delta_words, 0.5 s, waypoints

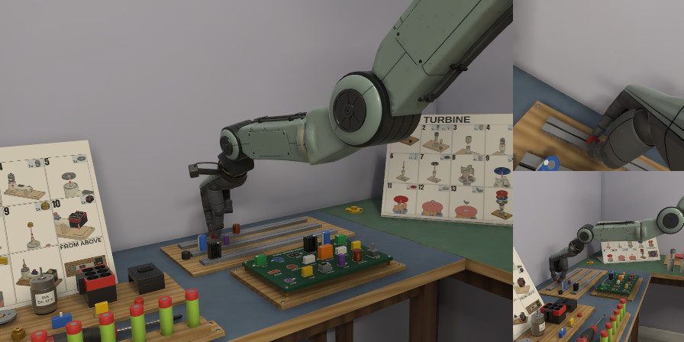R -111 315 1030, -5 100 8, -38 -9 92, 0, tips 20 42 148, 21 70 151, 8 52 90, -13 49 80. Base. Camera 1104, -1 18 98, 100 4 0

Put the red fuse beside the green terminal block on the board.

R right 6 up 20 near 10 tipaway 0 close 1t500506499i501491498m500500498r500499499 B500500500
